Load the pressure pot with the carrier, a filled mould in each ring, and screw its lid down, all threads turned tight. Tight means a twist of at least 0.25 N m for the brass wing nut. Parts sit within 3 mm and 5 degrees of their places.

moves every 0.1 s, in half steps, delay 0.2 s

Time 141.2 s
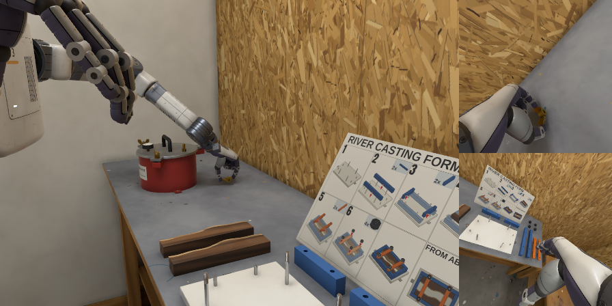C514 R460507334500600500599500512096t515488623i521606624m504606625r487607622l472604602e381514306 L494601583494598521411504455025t515482624i515427625m506456564r490459557l479460552e409505575

L481394514536484524500t500492499i501508499
L479398515539484527500t501491499i502509499m500500499r500500499l500499499
L478402514539484530500t501489498i502510498r500499499e528460484
L476422518540482531500t500488498i501511498m500499498r500499498
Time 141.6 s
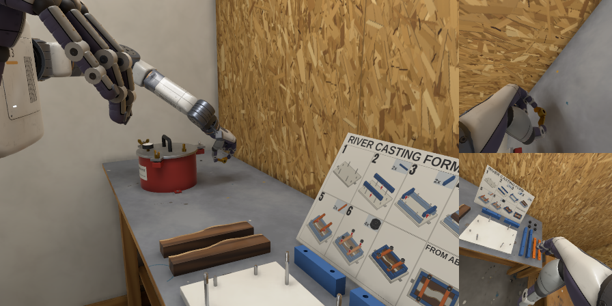C514 R460507333500600500599500512096t515488623i521606624m504606625r487607622l472604602e381514306 L490582586481590539414504449025t515482624i514427625m506456565r490458558l478459553e409498576

L474446519543480534500i501512497e549492471
L474474522545480537500i501512498l500500499e555516466
L473496523546478542500t501488498m500500499
L470506526548478543500
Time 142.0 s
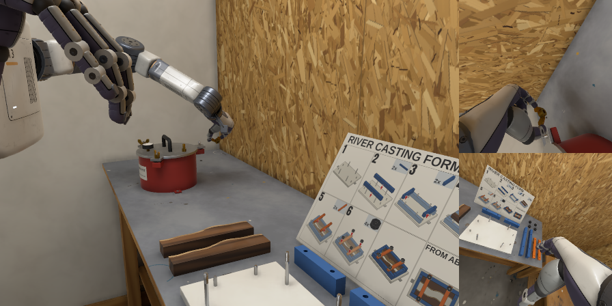C514 R460507333500600500599500512096t515488623i521606624m504606625r487607622l472604602e381515306 L484566590459571557420503440025t514481624i515427625m506455564r490457556l478458552e415492573

L470508526548478546500
L468510527543480547500
L468510527542480549500t501490499i502510498
L469512529538482547500t500491499i501509498
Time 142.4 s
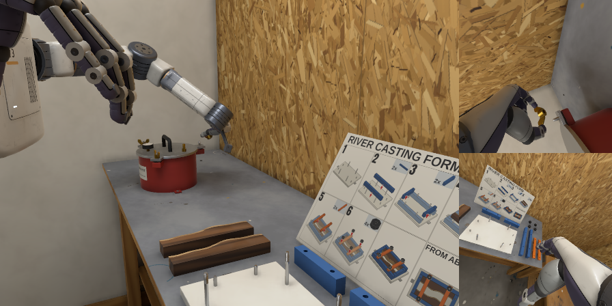C514 R460507333500600500599500512096t515488623i521606624m504606625r487607622l472604602e381514306 L477564595434536566429502429025t514481624i515427625m506455563r490457556l478458551e426498564

L472516526534484542500t500495500i500505499m500500501r500500501l501500501e524570458
L477518520525488532500i500505499m500501502
L485518510514492519500m500501503r500501502l501501502
L494512505r500501502
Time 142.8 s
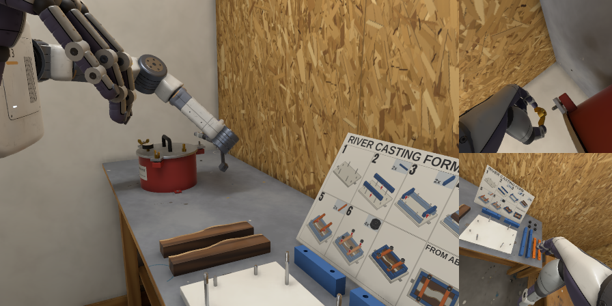C514 R460507333500600500599500512096t515488623i521606624m504606625r487607622l472604602e381514306 L471565601421496561439500421026t514482624i515428625m506455563r490457556l478458551e434510555

Lm500500502
hold
L500500500
hold
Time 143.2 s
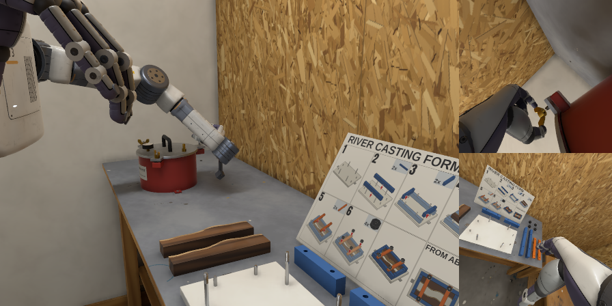C514 R460507333500600500599500512096t515488623i521606624m504606625r487607622l472604602e381514306 L469567602420485558442500419026t514482625i515427625m506456566r490458559l478459553e435516552

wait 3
L500502500501500502500
L500504500503500503500
L503508500504500505500e499522493
L503510500e496524495
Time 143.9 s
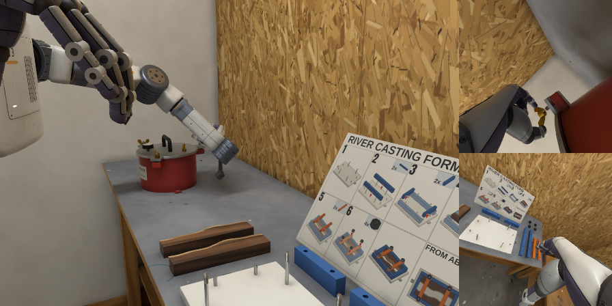C514 R460507333500600500599500512096t515488623i521606624m504606625r487607622l472604602e381514306 L469567602420485558442500419026t514482625i515427625m506456566r490458559l478459553e435516552

L502512499503500503500
L500510500
L500510500
hold
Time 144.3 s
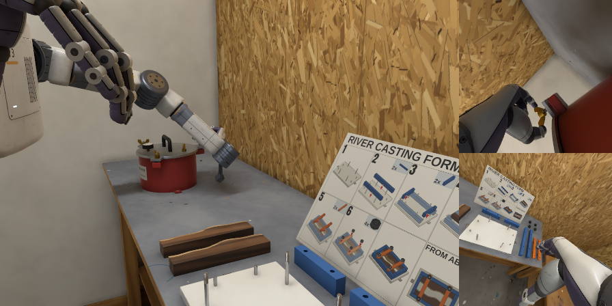C514 R460507333500600500599500512096t515488623i521606624m504606625r487607622l472604602e381514306 L470569602420482557442500419026t514482625i515427625m506456566r490458559l478459553e435520550

L500504500
hold
hold
hold
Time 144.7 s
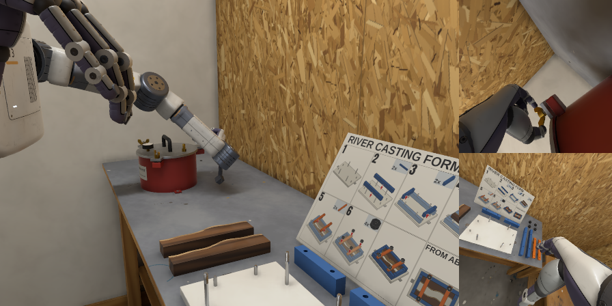C514 R460507333500600500599500512096t515488623i521606624m504606625r487607622l472604602e381514306 L470570602420482557442500419026t514482625i515427625m506456566r490458559l478459553e435521549

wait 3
L500502500
L500506500
L500508500
L500508500t500495499i500504499l500500501
Lt500498500i500501500l500500501
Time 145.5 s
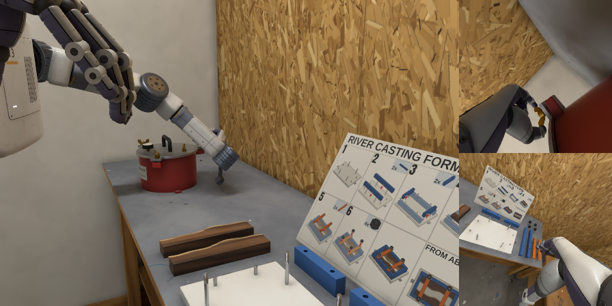C514 R460507333500600500599500512096t515488623i521606624m504606625r487607622l472604602e381514306 L470571602420482557442500419026t514482625i515427625m506456566r490458559l478459553e435522549

Lt500501500i500499500l500500499
Lt500504500i500497500l500500499
Lt500505500i500495500
Lt500506500i500493500m500501503r500501503l500500502
Lt501503500m500501505r500501505l500500503
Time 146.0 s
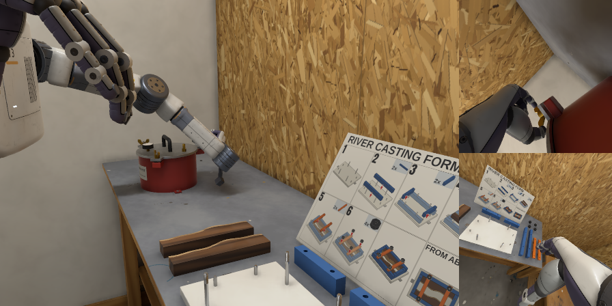C514 R460507333500600500599500512096t515488623i521606624m504606625r487607622l472604602e381514306 L470572602420482557442500419028t514484625i515426625m506456566r490458559l478459553e435523548

Lt501501500m500500506l501501503
L502498499t501499500r500501504l500500503
L506490498m500500503r500500502l500500502
L510482494497500497500r500500502l500500502
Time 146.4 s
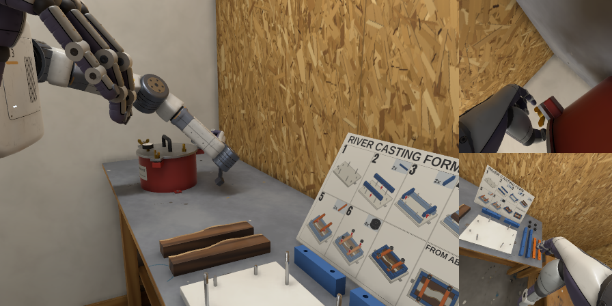C514 R460507333500600500599500512096t515488623i521606624m504606625r487607622l472604602e381514306 L470572602420482557442500419036t515489625i515419625m506457571r490459563l478460556e435523548

L513472494492500488500
L513466497483500477500
L510468505474500464500l501500501
L502478511467500455500
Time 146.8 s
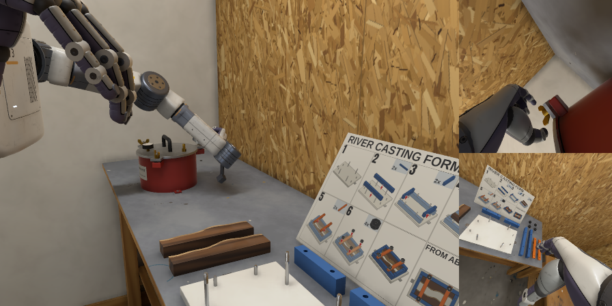C514 R460507333500600500599500512096t515488623i521606624m504606625r487607622l472604602e381514306 L471569601420485558441500419035t515488625i515419625m506457574r490460566l478460558e435520550

L497486518463500448500
L494488521462500446500l500501501
L494490521460500445500
L494490521459500446500e420460563
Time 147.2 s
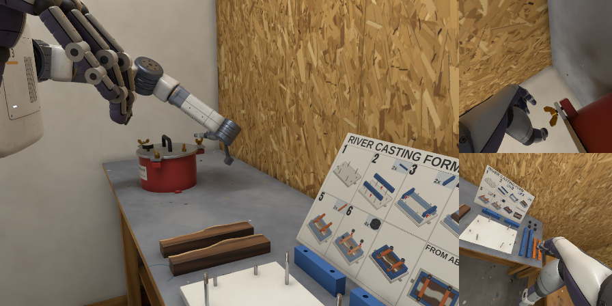C514 R460507333500600500599500512096t515488623i521606624m504606625r487607622l472604602e381514306 L472566603421520558441500419035t515488625i515419625m506457574r490460566l479460559e428508561

L493490522459500446500e416466559
L491492521460498447500e412474552
L490494522462498446500e401482548
L491492523460500445500
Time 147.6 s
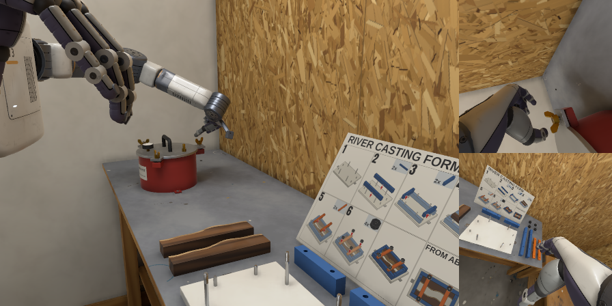C514 R460507333500600500599500512096t515488623i521606624m504606625r487607622l472604602e381514306 L472565606436561547441500419035t515488625i515419625m506457574r490460566l478461560e413500574

L490494525462500446500
L490496525462500446500
L488498523461500449500
L490500522464500452500
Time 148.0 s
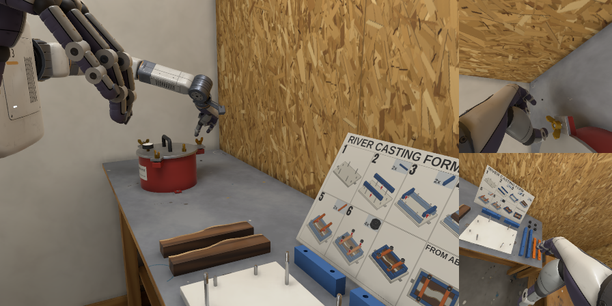C514 R460507333500600500599500512096t515488623i521606624m504606625r487607622l472604602e381515306 L471565610463589527441500419035t515488625i515419625m506457574r490460566l478461560e394498582

L492498518472500461500
L495498512482500473500
L498500507491500487500
hold
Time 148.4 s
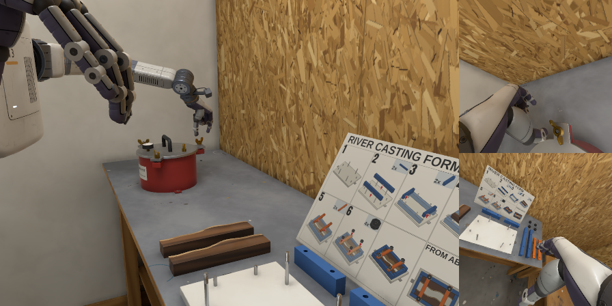C514 R460507333500600500599500512096t515488623i521606624m504606625r487607622l472604602e381515306 L470565613494600504442500419035t515488625i515419625m506457574r490460566l478461560e378497585

hold
L502500499
hold
hold
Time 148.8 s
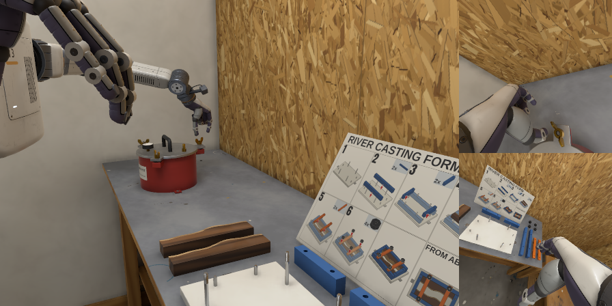C514 R460507333500600500599500512096t515488623i521606624m504606625r487607622l472604602e381515306 L470565614500600500442500419035t515488625i515419625m506457574r490460566l478461560e375497585

hold
L499512498
L499524498
L499530498
L500526500
L500518500
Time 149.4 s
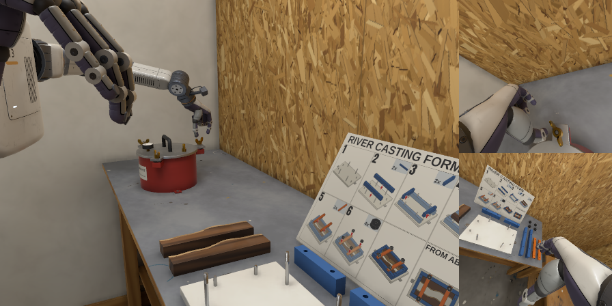C514 R460507333500600500599500512096t515488623i521606624m504606625r487607622l472604602e381515306 L470567614500600500442500419035t515488625i515419625m506457574r490460566l478461560e375498585

L503510503
L514504507
L528502511
L537500500
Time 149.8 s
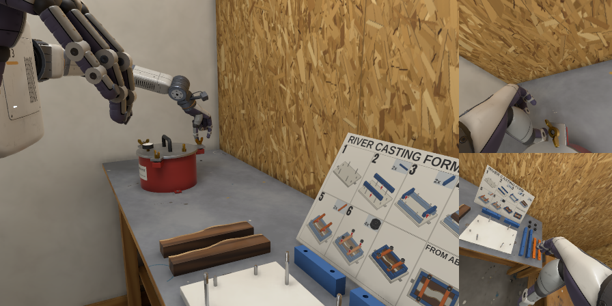C514 R460507333500600500599500512096t515488623i521606624m504606625r487607622l472604602e381514306 L471571614500600500442500419035t515488625i515419625m506457574r490460566l478461560e376498585

L536500487
L529500470499500498500
L517500459
L502500453t505499500
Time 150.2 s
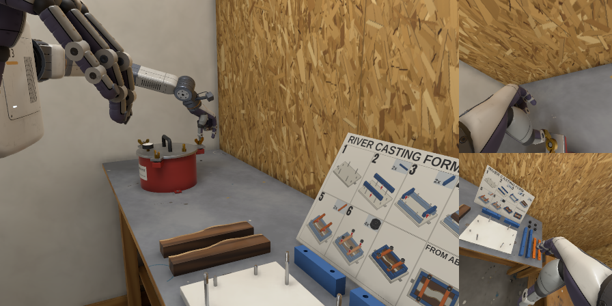C514 R460507334500600500599500512096t515488623i521606624m504606625r487607622l472604602e381514306 L476571614499600500442500419036t512489624i515419625m506457574r490460566l478461560e382499584

L486500456
L470500468t505503500
L459500483t503505500
L457502502t501506500
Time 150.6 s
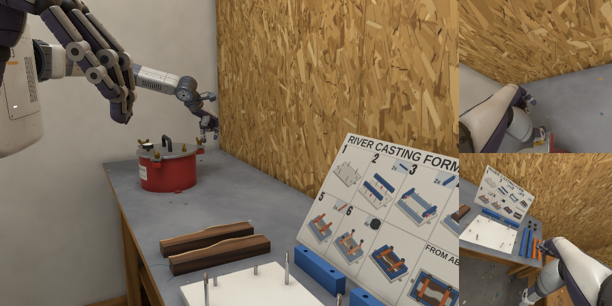C514 R460507334500600500599500512096t515488623i521606624m504606625r487607622l472604602e381514306 L477571607500600500441500419031t515484624i515419625m506457574r490460566l478461560e382499584

L460502518t498505500
L472502532t496504500
L484500540t495503500
L501500544t494502500
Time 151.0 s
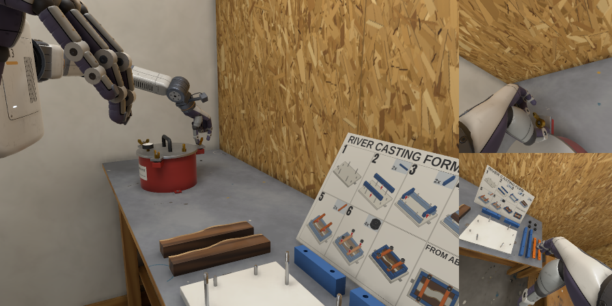C514 R460507333500600500599500512096t515488623i521606624m504606625r487607622l472604602e381515306 L470571606500600500442500419035t520487624i515419625m506457574r490460566l478461560e375499585

L514500541
L530500529t494497499e534496500
L540500516t496494499
L544500499t498492500
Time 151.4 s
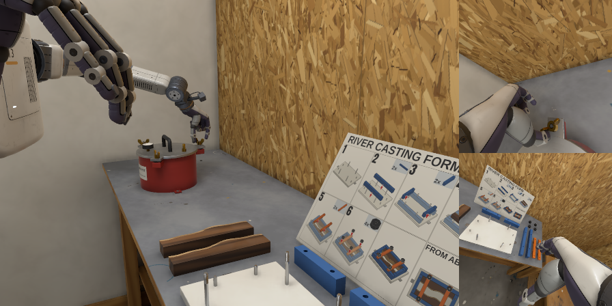C514 R460507333500600500599500512096t515488623i521606624m504606625r487607622l472604602e381515306 L469571613500600499442500419041t516494624i515419625m506457574r490460566l478461560e375499585

L541502483t501491500
L531500468t503491500
L517500459t505493500
L501500455t507496501
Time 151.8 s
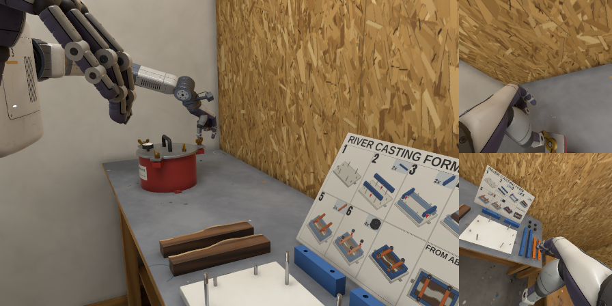C514 R460507334500600500599500512096t515488623i521606624m504606625r487607622l472604602e381514306 L476571614500600499442499419038t509491624i515419625m506457574r490460566l478461560e382498584

L486502456t508500501
L470502468t507504501
L460502481t505506501
L456502501t502508501
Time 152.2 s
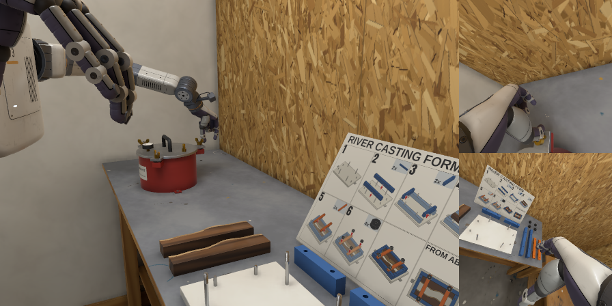C514 R460507334500600500599500512096t515488623i521606624m504606625r487607622l472604602e381514306 L477571607500600500441500419027t514480624i515419625m506457574r490460566l478461560e382498584

L460500518t499508501
L472500532t497507500
L486500541t495506500
L502502543
